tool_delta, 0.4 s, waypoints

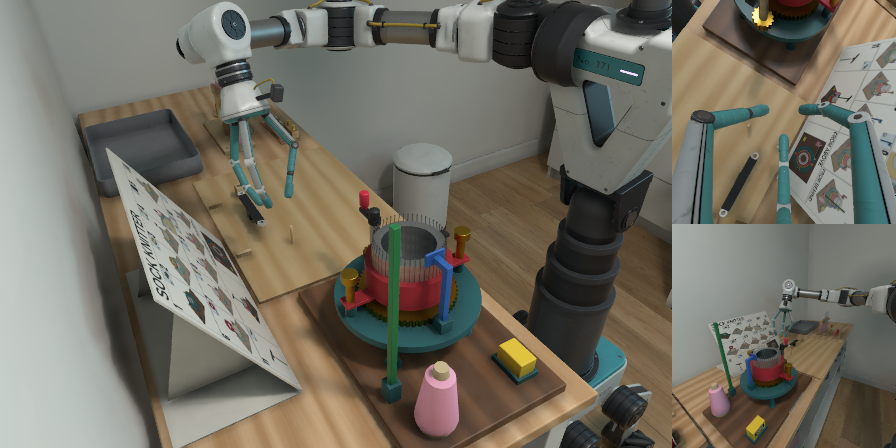R -140 493 772, 21 91 -36, -88 1 -48, 48, tips 0 -30 199, 26 15 200, -26 15 200. Base. Camera 648, -3 58 81, 100 5 0

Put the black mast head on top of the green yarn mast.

R347502482498453503501t500499500i500500500m500500500 B500500500
